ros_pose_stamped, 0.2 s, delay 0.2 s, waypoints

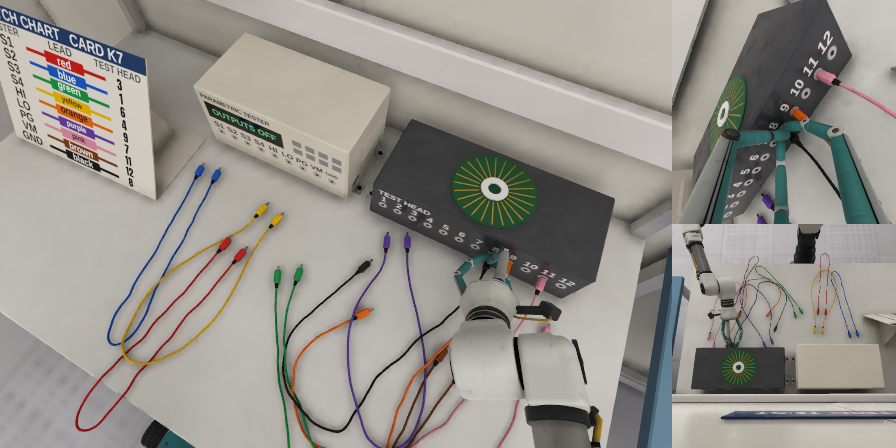R 750 -421 61, 80 0 -60, -60 -1 -80, 2, tips 0 4 193, 9 -1 197, -9 -1 198. Base. Camera 386 -288 724, 40 21 -89, 47 -88 0
pose: {position: {x: 0.7504, y: -0.4213, z: 0.0607}, orientation: {x: -0.636, y: 0.628, z: -0.318, w: 0.316}}
gripper: {position: 0.0019}
thumb: {thumb_x: 0.0000, thumb_y: 0.0039, thumb_z: 0.1931}
index: {index_x: 0.0091, index_y: -0.0009, index_z: 0.1975}
middle: {middle_x: -0.0089, middle_y: -0.0007, middle_z: 0.1975}
base: {forward: 0.0000, left: 0.0000, turn_left: 0.000}

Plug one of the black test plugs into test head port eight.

pose: {position: {x: 0.7435, y: -0.4208, z: 0.0581}, orientation: {x: -0.636, y: 0.628, z: -0.318, w: 0.316}}
gripper: {position: 0.0037}
thumb: {thumb_x: 0.0000, thumb_y: 0.0010, thumb_z: 0.1941}
index: {index_x: -0.0059, index_y: -0.0038, index_z: 0.1915}
middle: {middle_x: 0.0061, middle_y: -0.0036, middle_z: 0.1916}
base: {forward: -0.0002, left: 0.0006, turn_left: -0.001}
